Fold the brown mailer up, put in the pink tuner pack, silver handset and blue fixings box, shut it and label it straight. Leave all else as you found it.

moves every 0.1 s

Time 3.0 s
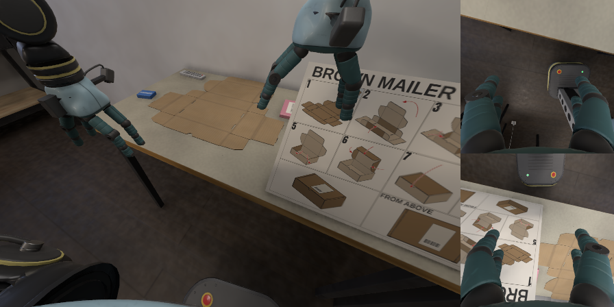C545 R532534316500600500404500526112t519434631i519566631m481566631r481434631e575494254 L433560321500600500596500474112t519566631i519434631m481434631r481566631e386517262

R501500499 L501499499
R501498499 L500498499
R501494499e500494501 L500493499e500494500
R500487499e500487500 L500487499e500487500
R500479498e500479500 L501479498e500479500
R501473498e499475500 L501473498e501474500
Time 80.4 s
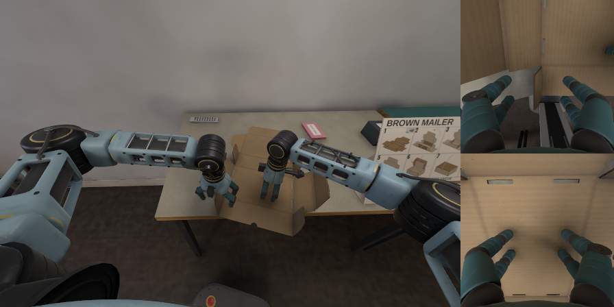C545 R538633335500600500473500404072t519456631i519544631m481542631r481455631e590566280 L491620320502600509596500473077t519547631i519453631m481453631r481547631e414560313

Lt500483500i500517500m500517500r500484500
Lt500473500i500518500m500516501r500483501
Li500517500m500516501r500484501
Li500514500m500514501r500486501
Li500512500m500514500r500486500
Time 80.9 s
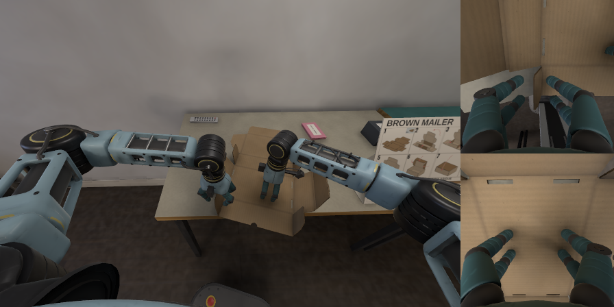C545 R538633335500600500473500404072t519456631i519544631m481542631r481455631e590566280 L491620320502600509596500473030t519521631i519474631m481474632r481527632e414560313

Lm500514499r500486499
Lm500514498r500486498
Lm500514497r500486497
Lm500512497r500488497
hold
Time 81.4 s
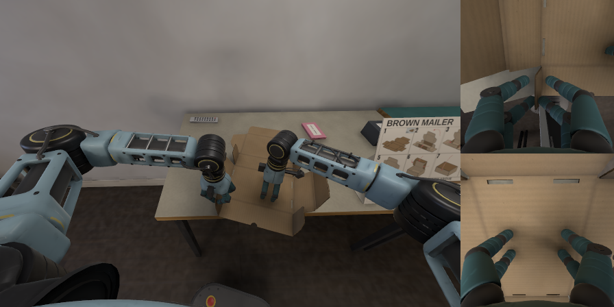C545 R538633335500600500473500404072t519456631i519544631m481542631r481455631e590566280 L491620320502600509596500473023t519520631i519480631m481492630r481509630e414560313

Lm500505499r500495499
Lm500507498r500492498
Lm500510497r500489497
Lm500513495r500487496
L504497503m500515493r500486495
L510492509m500517491r500484492
L516488516
L519488521
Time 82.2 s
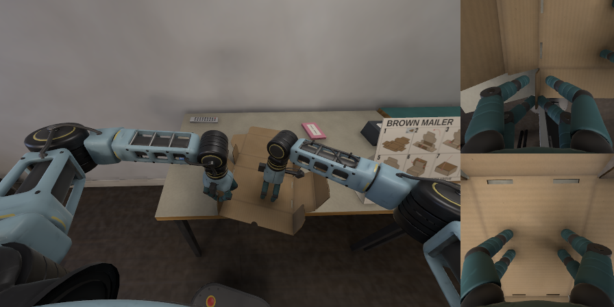C545 R538633336500600500473500404072t519456631i519544631m481542631r481455631e590566280 L493619322502600508596500473023t519520631i519480631m481493631r481507631e417559314

L519490526
L516493529
L513497531
L511502531
L510507531
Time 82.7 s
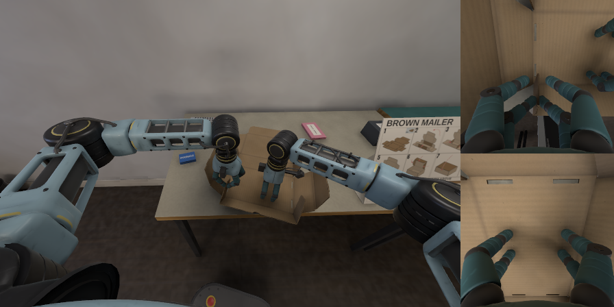C545 R538633336500600500472500404072t519455631i519544631m481542631r481455631e590566280 L500616334502600508596500473023t519520631i519480631m481493630r481507631e424558317

L509511530
R501494498 L508515529
R502473497 L507519526
R502451496e509475500 L506518520
R502436496t500499500i500502500m500503500r500499500 Le506503501
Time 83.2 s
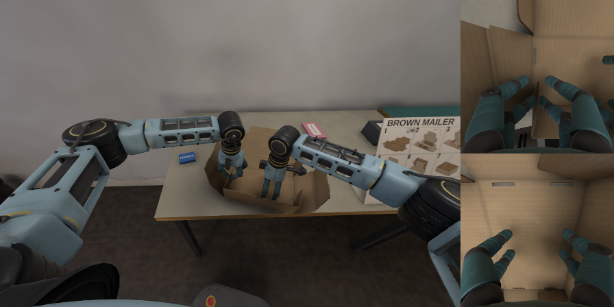C545 R538626334500600500473500404075t519454631i519546631m481545631r481454631e591563279 L503622345502600507596500473023t519520631i519480631m481493630r481507631e429561317

R498443486 L501505503
R493462470t500499500
R491494464r500499500
R494526473
R498547487
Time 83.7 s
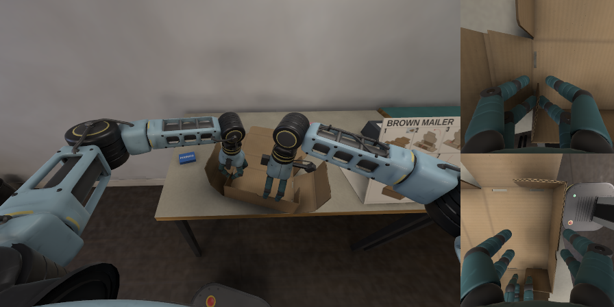C545 R536614325500600501473501404077t519453631i519547631m481547631r481453631e596557277 L503623346502600508596500473023t519520631i519480631m481493630r481507631e430561318

R500552497
R500545500
R500536500
R500526500 L500501499
hold
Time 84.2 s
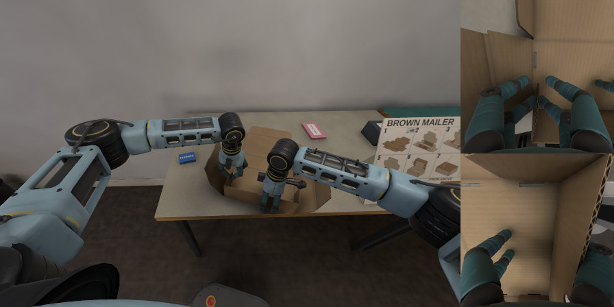C545 R536632325500600500473500404078t519453631i519547631m481547631r481453631e594566277 L503623346502600508596500473023t519520631i519480631m481493630r481507631e430561318

R501507500
hold
Ri500499501
Rm500499501
Ri500498501 Lt500507500i500493500m500491500r500509500
Lm500492499r500508499
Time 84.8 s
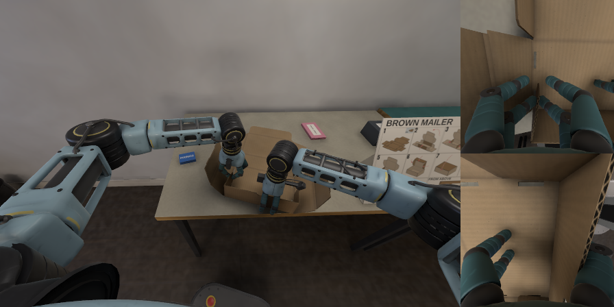C545 R536633325500600501473501404079t519453631i519548631m481548631r481453631e595566277 L504623347502600509596500473024t519520631i519480631m481493630r481507631e430561318

Lm500492499r500508499
Ri500498500m500498500 Lm500491499r500509499
Rr500500501 Lm500488501r500512501
Lr500511501
Rt500499501 Lm500493501r500507501
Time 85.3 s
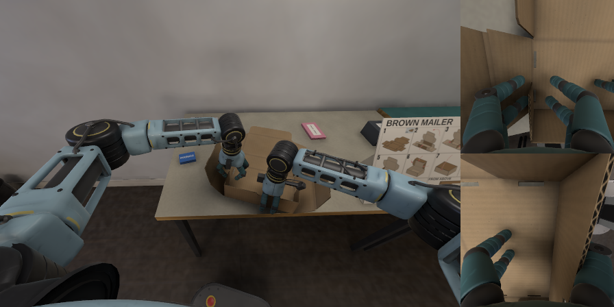C545 R536633325500600502472502404077t519453631i519547631m481547631r481453631e595566277 L503623347502600509596500473037t519527631i519474631m481479630r481521630e430561319

Lm500496501
Lr500502500
Rr500499500
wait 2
Rm500501500
hold
Rt500498500i500500501
Rr500498500 L500500501
hold
Ri500500499
hold
Rm500499500
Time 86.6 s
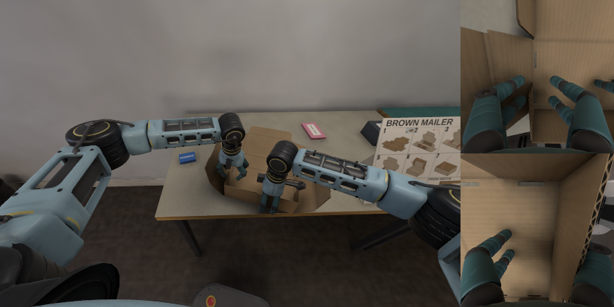C545 R536633325501600502472502404078t519453631i519547631m481547631r481453631e595566277 L503623347502600509596500473037t519527631i519473631m481474631r481527631e430561319

hold
L502496509
Rt500498500 L504488524500501500500
Ri500499501 L504486539503501499500
Rt500498500 L503492548509501498500
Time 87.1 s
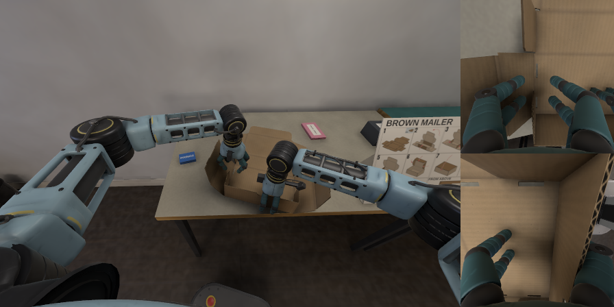C545 R536633325501600502473502404078t519453631i519547631m481547631r481453631e595566277 L504620355503599510596500472037t519527631i519473631m481474631r481527631e433560319

Rt500498499r500498499 L503501549513500496500
L504506544515500496500
L506507538515500496500
Rt500498500r500498500 L507507534514500496500
L507505527512500497500
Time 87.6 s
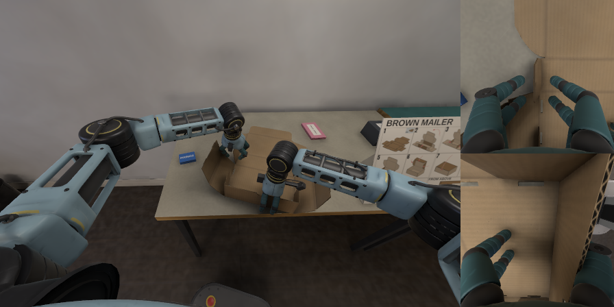C545 R536633325500600502472502404078t519453630i519547631m481547631r481453630e595566277 L507622373508596528596500472037t519527631i519473631m481474631r481527631e436560320

Ri500499500 L505504517
Rr500498501
hold
Rt500498501
L500500500
Lt500492500i500508500m500496500r500491500
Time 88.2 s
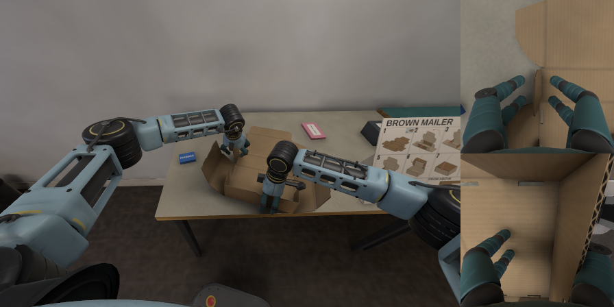C545 R536633325500600502472502404079t519452631i519547631m481547631r481453631e595566277 L508622376509594533596500472037t519527631i519473631m481474631r481527631e437561320

Lt500481499i500512500r500488500
Lt500481499i500512500m500497500r500490500
Rt500501500m500501500 Lt500487499i500513499
Rm500501500 Lt500494499i500512498
Li500509498
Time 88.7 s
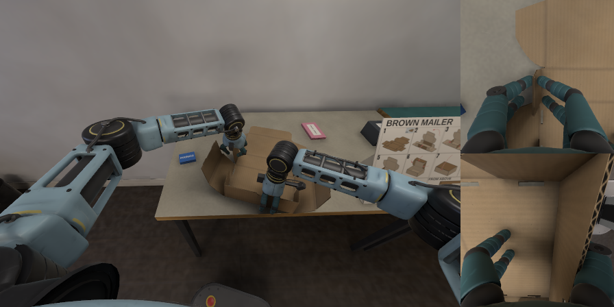C545 R536633325500600502473502404079t519452631i519547631m481547631r481453631e595566277 L508622376509594533596500472001t519507630i519489631m481471631r481516631e437561320

Rm500499500 Li500509497
Rm500499500 Lt500497499i500512495
Rt500501500 Lt500495499i500515493
Lt500493498i500517492
Lt500491497i500517491
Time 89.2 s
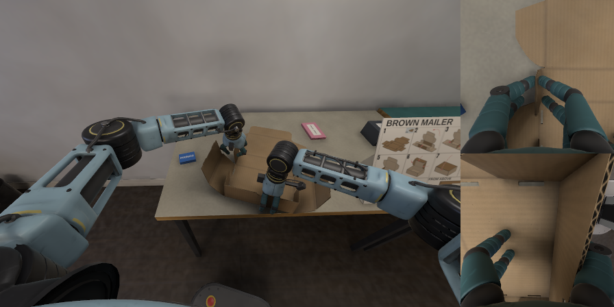C545 R536633325500600502472502404079t519452631i519547631m481547631r481453631e595566277 L508622376509594533596500472000t519508631i519493630m481471631r481516631e437561320

Rt500502500r500497500 Lt500489495
Ri500500499
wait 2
L502494491499500500500
Rm500499500 L503489482497500501500
Ri500499500r500496500 L504486474495500501500
Ri500499501 L502488471495500502500
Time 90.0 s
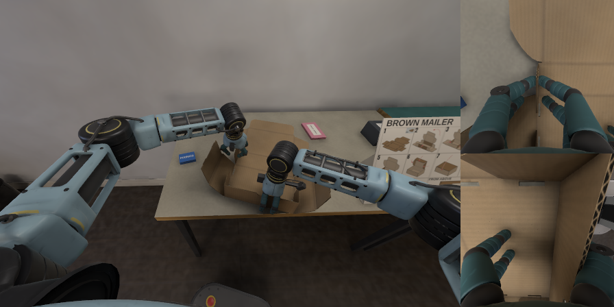C545 R536633325500600502473502404078t519453631i519547630m481547631r481454631e595566277 L508620371509595531596500472000t519507631i519493630m481470631r481516631e436560319

Rt500502500 L499492468494500502500
L496496467494500502500
Rt500502501i500499501 L494500467494500502500
Rr500495501 L492505468494500502500
L492510469494500502500
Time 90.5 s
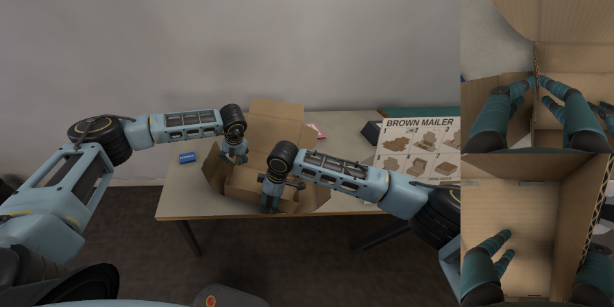C545 R536633325500600502473502404078t519453631i519547631m481547631r481452631e595566277 L507618358507597524596500472000t519507631i519493630m481470631r481516631e432559319

L492515470493500502500
Rr500497500 L493520472493501502500
L494522476493500501500
L496518484495500501500
Rm500500501 L498511491
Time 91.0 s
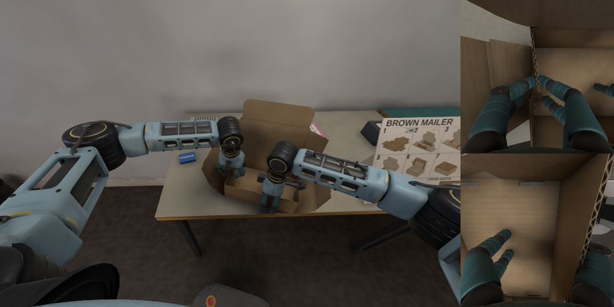C545 R536633325500600502473502404078t519453631i519547631m481547631r481452632e595566277 L504624348505598517596500472000t519507631i519494630m481470631r481516631e428562318

hold
hold
Rt500502500r500498499
hold
Rm500499500 Lt499497498i500503498m500511501
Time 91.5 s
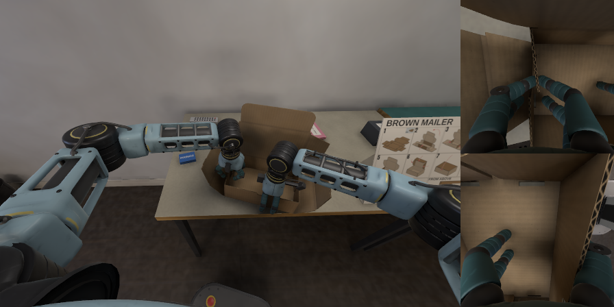C545 R536633325501600502473502404078t519453631i519547631m481547632r481452631e595566277 L503625347505599516596500472000t519507631i519494630m481470631r481516631e428562318

Rr500500499 Lt499495497i500505497m500514499
Ri500500499r500502500 Lt498494496i500507496m500514498
Rm500499499 Lt498492496i500511495m500515497
Lt499491496i500513494m500514497
Lt500490496i500515494m500513497
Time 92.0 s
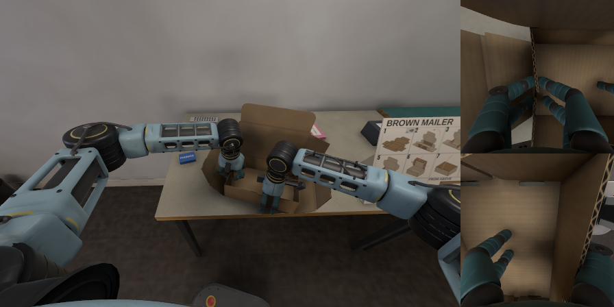C545 R536633325501600502473502404078t519453631i519547631m481547631r481452631e595566277 L503625347504599516596500472000t518507630i519492630m481490629r481516631e428562318

Lt501489496
hold
hold
Ri500499501
hold
Rm500501501
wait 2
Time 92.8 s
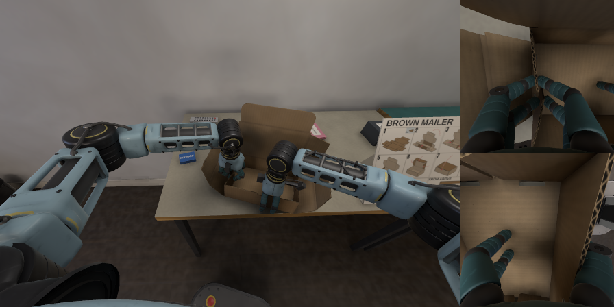C545 R536633325501600502473502404078t519453631i519547631m481548631r481452631e595566277 L503625347505599516596500472000t519506630i519492630m481497627r481516631e428562318

Rr500501500 Lt500497498i500508496m500500501r500487497
Rm500499500r500501501 Lt500495497i500512493
Lt500493495i500514492m500501501r500486495
Rr500502501 Lt500490494i500517491m500503500r500484493
Rt499501501m500499500 Lt499487494i500517491m500507498r500483492
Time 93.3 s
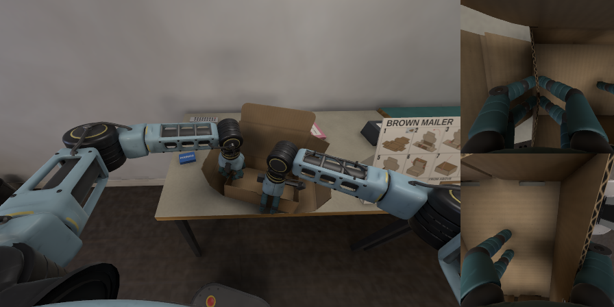C545 R536633325501600502473502404077t519453631i519547631m481547631r481452631e595566277 L503625347504599516596500472000t519507629i519493629m481493630r481508630e428562318

Lt499485493m500511495r500483491
hold
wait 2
R502503500r500502500 L500504500
R502497501 L500506500
R501481497 L500507499
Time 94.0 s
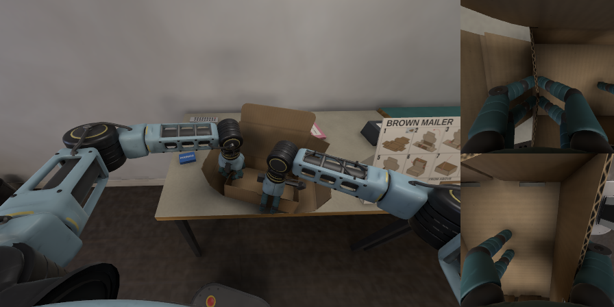C545 R536633325501600502472502404077t518454632i519547631m481547631r481453631e595566277 L503625347505599516596500472000t518506629i519492629m481493630r481507630e428562318

R499463493r500501500 Lt501497500i500508497m500508495r500493497
R500448493t501499500r500499500 Lt502496499i500512495m500510494r500490495
R503443495t501499499i500501500e508473499 Lt502493499i500515494m500512493r500487493
R507442500 Lt501490497i500515493m500516491r500484491
R508445501 Lt500487495i500515493m500517491r500483491
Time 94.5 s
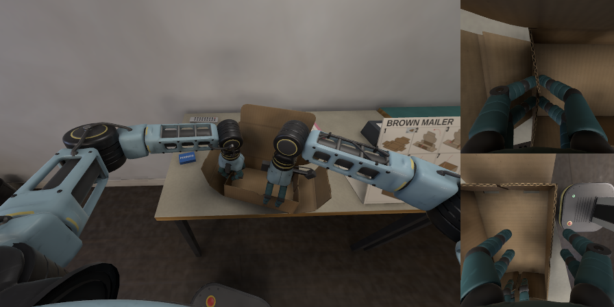C545 R537614323500600501472501404077t519453631i519547631m481547631r481453631e597558276 L503626347505599516596500472000t520508632i519494629m481493629r481506629e428562317

R506460501 Lt499484492i500516492r500483491
hold
hold
hold
R500500500
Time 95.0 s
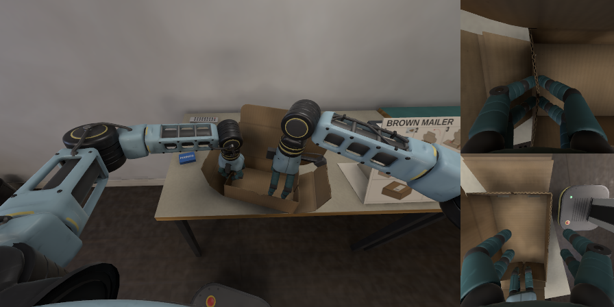C545 R539604324500600500473500404078t519453631i519547631m481547631r481453631e598553276 L503626347505599516596500472000t519506631i519493630m481493629r481506629e428562317

hold
L500500500500500500500
hold
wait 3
L500503499
L500506498
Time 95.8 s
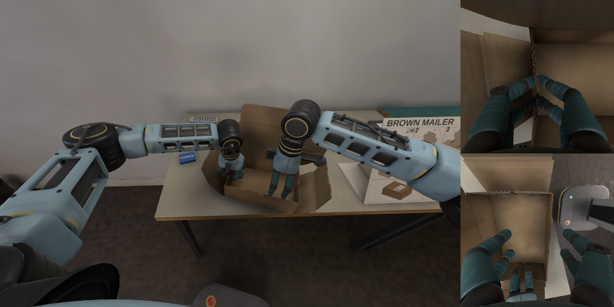C545 R539604324500600500473500404078t519453631i519547631m481547631r481453631e598553276 L503625347505599516596500472000t519506631i519493630m481493629r481506629e428562317

hold
hold
L499505499
R499500500
hold
hold
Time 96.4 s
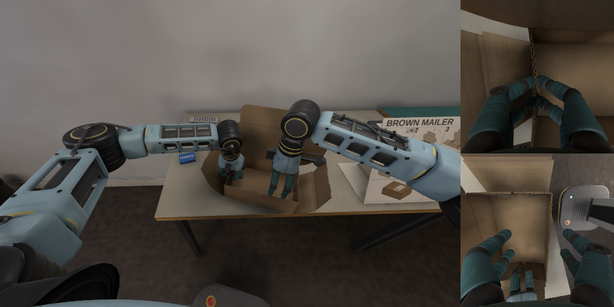C545 R538604324500600500473500404078t519453631i519547631m481547631r481453631e598553276 L503626347505599516596500472000t519506631i519493630m481493629r481506629e428562317

R507499501500513501500t500508493i500491490m500491490r500509490
R515498503499527502500t500514485i500488486m500488486r500512486
R522497505498538503500t500516483i500483483m500484483r500516483
R523497505498540503500t500509492i500490494m500490494r500509494
R523497505498541504500t500508498i500485495m500485495r500515495
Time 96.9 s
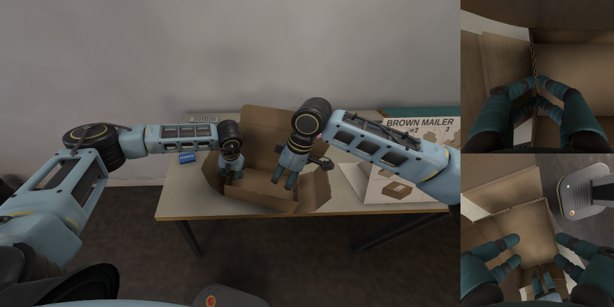C545 R544603325497600499440497420045t519470615i519531617m481531617r481469617e601554274 L503626347505599516596500472000t519506631i519493630m481493629r481506629e428562317

R522498505498541504500t500502498i500497497m500497497r500503497
R523498505498541504500t500508495i500489494m500489494r500511494e513498489
R523498505498540503500t500499496i500502496m500502496r500498496
R523497505498540503500t500504497i500493495m500493495r500507495
R523497505498541503500t500496500i500505499m500505499r500495499
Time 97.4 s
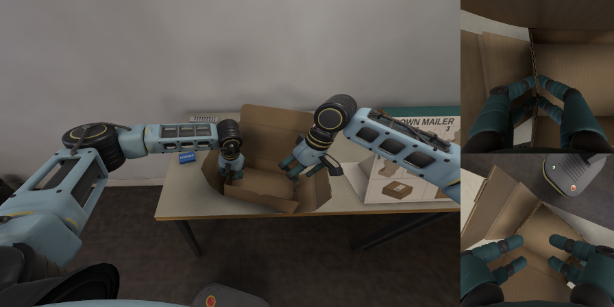C545 R554602327491600500406491467032t519475611i519523612m481523612r481477612e607554268 L503625347505599516596500472000t519506631i519493630m481493629r481506629e427562317

R523497505498541503500
R523497504498540504500t500497501
R525495502499534509500
R529492499500528515500
R536489494503517525500
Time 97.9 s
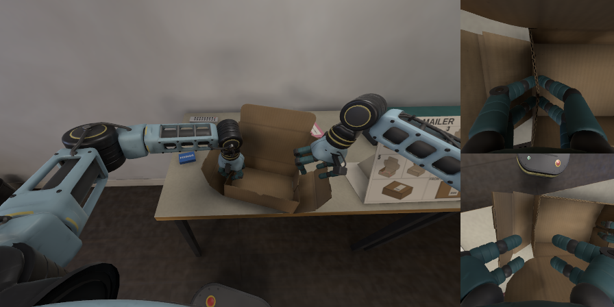C545 R564600329482598505404481521038t519473612i519527612m481527611r481473611e613555261 L503625347505599516596500472000t519506631i519493630m481493629r481506629e428562317

R541489490507508532500e531510447
R544503488510502537500e528516441
R542521488511500538500e520520446
R534541490510500533500e510525462
R524552494508501527500e503524476
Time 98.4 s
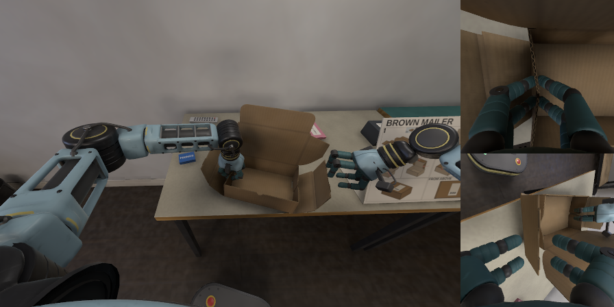C545 R580604325437576518427435521038t519473612i519527612m481527611r481473612e623562239 L503626347505599516596500472000t519506631i519493630m481493629r481506629e427562317

R512559497506501519500e497525491
R501559499504501512500e493527502
R487535503502500506500e493519506
R474507506e495509508
R465486509e497500509
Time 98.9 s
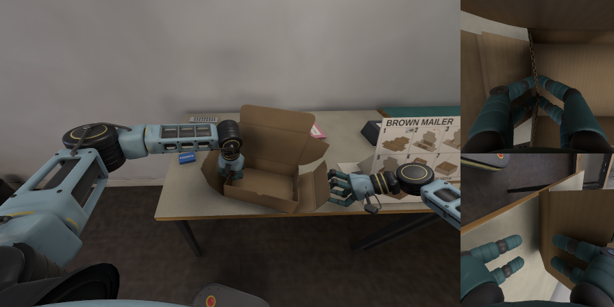C545 R579622325424562522441421517038t519473612i519527612m481527611r481473612e621571238 L503626347505599516596500472000t519506631i519493630m481493629r481506629e427562317

R459482510e497498511
R457486511
R456492511
R459497511
R464502510500500499500
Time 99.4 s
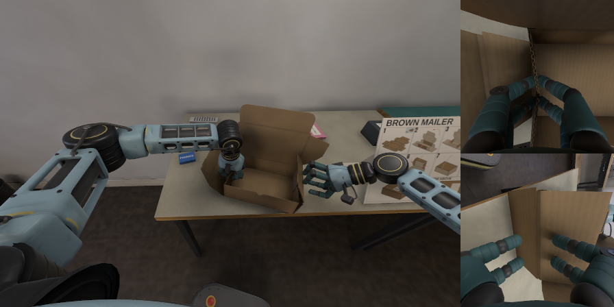C545 R563617330425562522441422518038t519473612i519527611m481527611r481473612e619572244 L503626347505599516596500472000t519506631i519493630m481493629r481506629e427562317

R475504507498500492500
R485505503496500485500i500501501m500501501
R492505502494500479500
R493506501494500477500i500502501e494483521
R494508501493500476500m500501501
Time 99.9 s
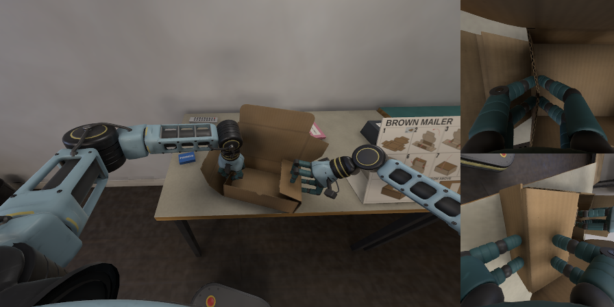C545 R556619332436574519429433521038t519472612i519527611m481527611r481473611e617569251 L503626347505599516596500472000t519506631i519493630m481493629r481506629e427562318

R495509501493500475500
R495510501493500475500r500499501
R495511501493500475500
R497513500493500475500
R499515499493500476500
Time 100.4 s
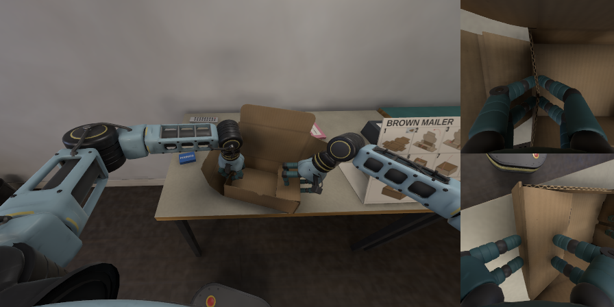C545 R556623332468594509409467527039t519472612i519528612m481528612r481472612e612563261 L503626347505599516596500472000t519506631i519493630m481493629r481506629e428562317

R500519499495500479500
R500522500496500484500
R500517500498500490500
R500510499
hold
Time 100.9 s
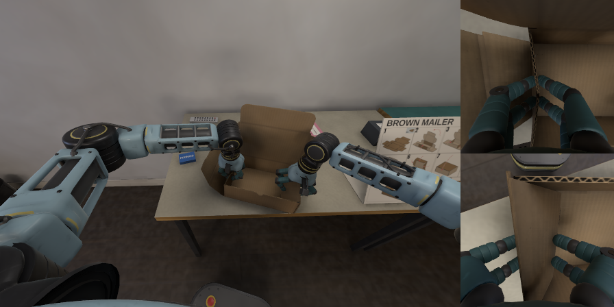C545 R557630332489599504405488528039t519472612i519528612m481528612r481472612e606563268 L503626347505599516596500472000t519506631i519493630m481493629r481506629e428562317

hold
hold
R501502499499500498500r500503497
R503504499498500496500r500509497
R505505498498500494500i500500501r500509497
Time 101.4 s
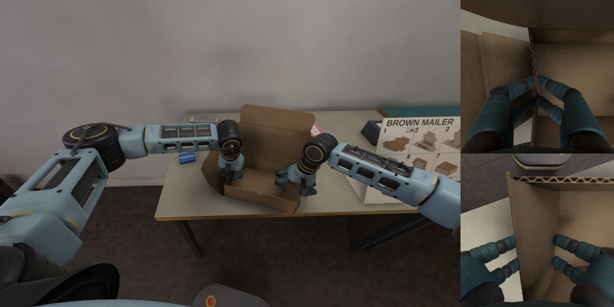C545 R557631332491600503404490528039t519473612i519528612m481528612r481474611e605563269 L503626347505599516596500472000t519506631i519493630m481493629r481506629e428562317

R505505498498500493500t500504498i500494498m500494498r500504498
R505505498499500493500t500512494i500482491m500482491r500512493
R505506499498500493500t500517489i500474482m500474482r500519485
R506506498498500493500t500515490i500476482m500476482r500520484
R506505498498500494500t500509495i500483488m500483488r500517488e494496506
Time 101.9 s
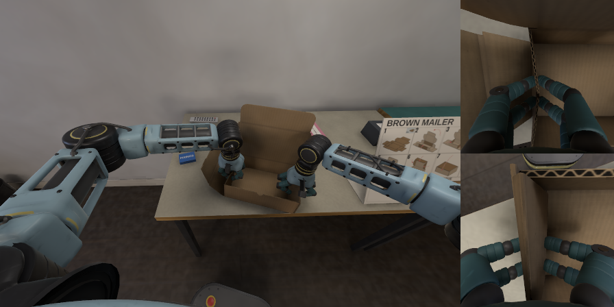C545 R560633331501600500404501528012t519485606i519513605m481513605r481486604e603563271 L503626347505599516596500472000t519506631i519493630m481493629r481506629e428562317

R506504498499500496500t500506496i500489494m500489494r500513492
R507504498499500497500t500503497i500492496m500492496r500510495
R506504498t500501499i500495497m500494498r500506498
Rt500498500i500497499m500497499r500502501
Rt500497501i500500501m500500501r500499502
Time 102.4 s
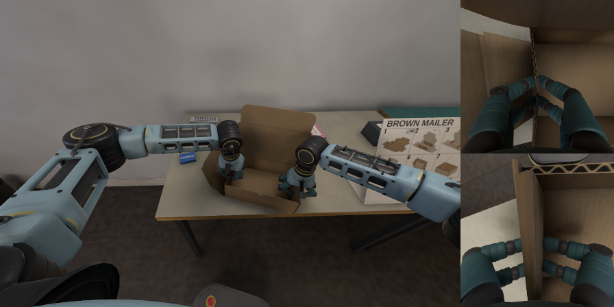C545 R561634331505600499404506529009t519487606i519512606m481512606r481489603e603562272 L504626347505599516596500472000t519506631i519493630m481493629r481506629e428562317

Rt500496502
Ri500501500m500500501r500499501
Rt500500499i500497498m500497498r500503499
R504504498t500504497i500493495m500493495r500506496
R505506498t500505496i500491494m500491494r500507495
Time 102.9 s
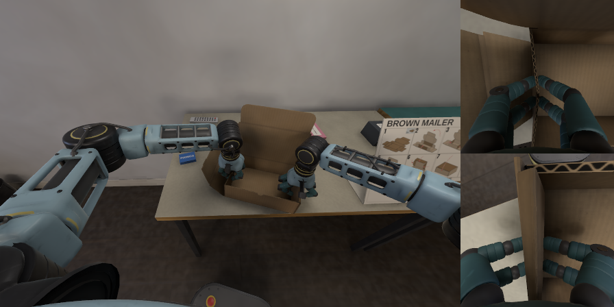C545 R561635331506600498404506528012t519485607i519513605m481513606r481489604e603562272 L504626347505599516596500472000t519506631i519493630m481493629r481506629e428562317

R505508498i500492495
R505509498t500510493i500486491m500487491r500513492
R504510498t500508495i500489494m500489494r500511495
R504511498t500505497i500493497m500493497r500508498
R504512498500499501500t500501500i500496500m500496500r500505501
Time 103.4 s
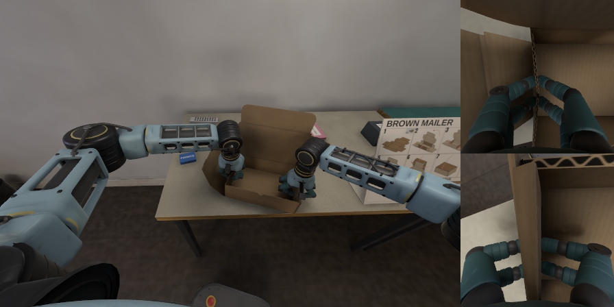C545 R562636331506600499404506529003t519490605i519510603m481510603r481491602e603563272 L504626347505599516596500472000t519506631i519493630m481493629r481506629e428562318

R504514498500499502500t500499501i500499502m500499502r500502503
R503515498500500503500t500497502i500501503m500501503r500500503
R502513499500500504500t500497502i500502503m500502503r500499502
R502513499500500504500i500502503m500503503r500499502
R501514499501500505500t500498501i500503502m500503502r500498502
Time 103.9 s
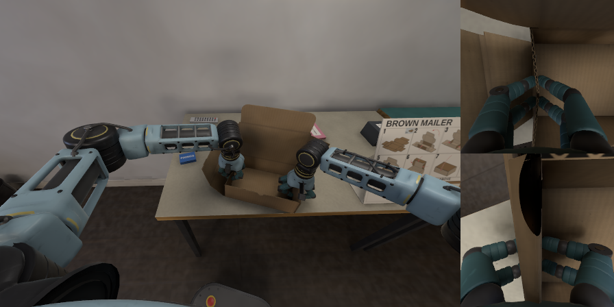C545 R562637331503600500404503529008t519487607i519512606m481512606r481489606e604564271 L504626347505599516596500472000t519506631i519493630m481493629r481506629e429563318

R501514499501500505500t500498501
R501513499i500502501m500502501
R501510498t500500499i500499500m500499500r500501500
R502506498499499500500t500502499i500497499m500497498r500504498
R502502498499500499500t500504498i500494497m500494496r500507496
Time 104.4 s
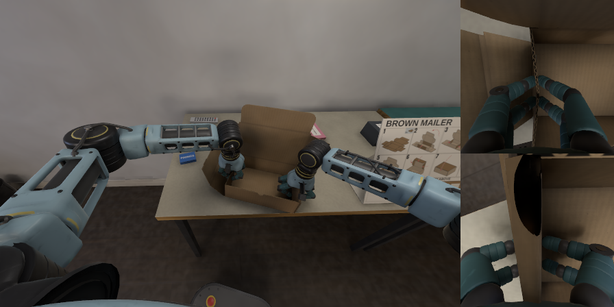C545 R561637332500600501404500529011t519486607i519513607m481513607r481487608e604564271 L504626347505599516596500472000t519506631i519493630m481493629r481506629e428563318

R501497499499500497500i500495497
R499496499499500497500t500503499i500496498m500496499r500506497
R499496500t500502500i500498500m500499501r500504498
Rt500500501i500500501m500500501r500503499 L499505499t499497497i500505497m500506498r500495498
Ri500501501m500501501r500502499 Lt499495496i500509496m500510497r500493497
